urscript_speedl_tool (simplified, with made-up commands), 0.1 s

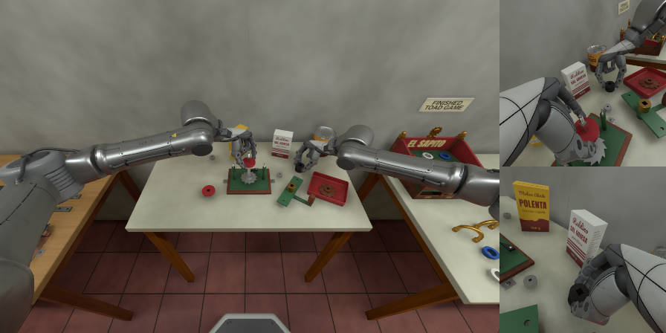R 203 551 536, -36 93 -12, -32 0 95, 25, tips 15 29 134, 26 70 136, 7 70 135, -12 46 60. L -3 463 476, 30 93 -22, -57 0 -82, 26, tips 14 -20 134, 16 -76 135, 7 -49 68, -11 -47 60. Base. Head 0 46. Camera 1341, 0 72 69, 100 0 0

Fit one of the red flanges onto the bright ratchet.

right: speedl(in_tool([0.000, 0.000, 0.000, 0.00, 0.00, 0.00]), a=5)
right: rq_move(230)
right: set_thumb([0.000, -0.010, 0.000])
right: set_index([0.000, 0.000, 0.000])
right: set_middle([0.000, 0.000, 0.000])
right: set_ring([0.000, 0.000, 0.000])
left: speedl(in_tool([-0.054, -0.004, 0.130, 0.00, 0.00, 0.00]), a=5)
left: rq_move(227)
left: set_thumb([0.000, -0.001, 0.010])
left: set_index([0.000, 0.000, 0.000])
left: set_middle([0.000, 0.000, 0.000])
left: set_ring([0.000, 0.000, 0.000])
set_base([0.000, 0.000, 0.00])
set_head([0.00, 0.00])
